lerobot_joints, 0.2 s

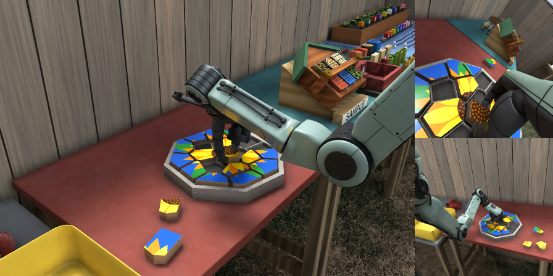R joints -1 23 84 -39 -106 82, 626 -111 69, 0 0 -100, -4 -100 0, 21, tips 20 27 149, 20 80 150, 8 54 75, -13 52 67. Torso joints 727. Base. Camera 96 667 606, 54 -70 -47, -79 -61 0
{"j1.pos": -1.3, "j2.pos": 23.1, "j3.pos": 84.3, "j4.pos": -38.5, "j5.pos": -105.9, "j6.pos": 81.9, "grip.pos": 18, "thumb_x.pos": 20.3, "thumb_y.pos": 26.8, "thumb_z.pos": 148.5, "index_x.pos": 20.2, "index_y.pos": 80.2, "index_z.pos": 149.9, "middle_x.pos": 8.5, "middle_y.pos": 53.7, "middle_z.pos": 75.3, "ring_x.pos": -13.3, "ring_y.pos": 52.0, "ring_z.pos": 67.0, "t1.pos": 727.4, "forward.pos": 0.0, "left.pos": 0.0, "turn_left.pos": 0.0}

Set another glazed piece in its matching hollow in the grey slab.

{"j1.pos": -1.3, "j2.pos": 22.9, "j3.pos": 83.3, "j4.pos": -38.3, "j5.pos": -104.9, "j6.pos": 82.6, "grip.pos": 5, "thumb_x.pos": 22.3, "thumb_y.pos": 45.8, "thumb_z.pos": 144.5, "index_x.pos": 22.7, "index_y.pos": 62.8, "index_z.pos": 144.9, "middle_x.pos": 8.4, "middle_y.pos": 53.7, "middle_z.pos": 75.2, "ring_x.pos": -13.3, "ring_y.pos": 52.0, "ring_z.pos": 66.9, "t1.pos": 727.5, "forward.pos": 0.1, "left.pos": 0.0, "turn_left.pos": 0.0}
